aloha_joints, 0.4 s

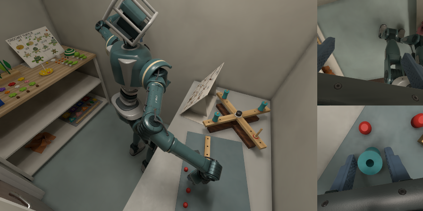R joints 89 137 -116 80 -73 79 -148, -35 -628 54, 3 32 -95, 100 -7 1, 47. L joints 155 85 -119 125 -65 115 -136, 284 362 351, 1 0 -100, -1 -100 0, 110. Torso joints 432. Base. Camera -358 -762 865, 43 56 -71, 79 -61 0
[2.698, 1.479, -2.084, 2.178, -1.129, 2.006, -2.378, 1.00, 1.556, 2.389, -2.029, 1.389, -1.269, 1.385, -2.589, 0.43, 0.432, 0.000, 0.000, 0.000]

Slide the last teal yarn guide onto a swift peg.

[2.697, 1.478, -2.084, 2.178, -1.129, 2.005, -2.378, 1.00, 1.556, 2.393, -2.026, 1.393, -1.270, 1.382, -2.589, 0.22, 0.432, 0.000, 0.000, 0.000]
